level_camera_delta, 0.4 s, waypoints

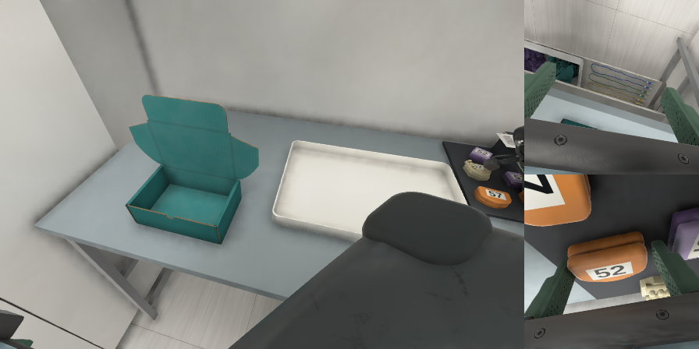R 726 485 414, 48 86 -16, 31 1 95, 80. L -270 382 56, 19 97 16, -96 15 25, 110. Base. Head -37 44. Camera 1367, 0 69 73, 100 0 0

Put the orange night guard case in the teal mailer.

R499500500500500500489 L500500500 B500500500 E501500
